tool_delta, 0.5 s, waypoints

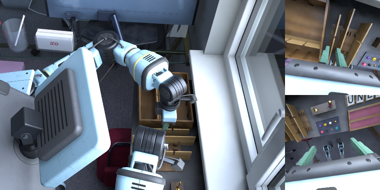R 70 969 452, 0 100 0, 1 0 -100, 110. L 163 1126 750, -1 100 0, 1 0 -100, 21. Base. Camera 1228, 6 79 61, 100 -7 0

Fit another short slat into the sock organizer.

R500500500 L501500545
